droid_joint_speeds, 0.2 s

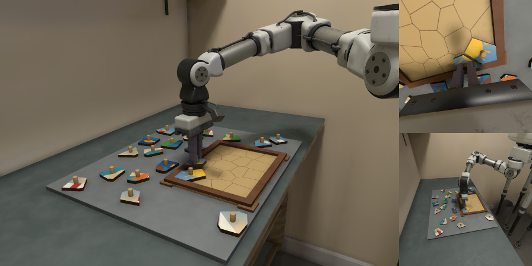R joints 52 101 -101 119 94 -75 70, 666 42 59, 0 0 -100, 8 100 0, 10. Torso joints 632. Base. Camera 294 650 390, 48 -81 -35, -86 -50 -1

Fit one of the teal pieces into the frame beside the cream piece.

[-0.01, -0.03, -0.04, -0.01, -0.05, 0.02, 0.01, 1.00, 0.000, 0.000, 0.000, 0.00]
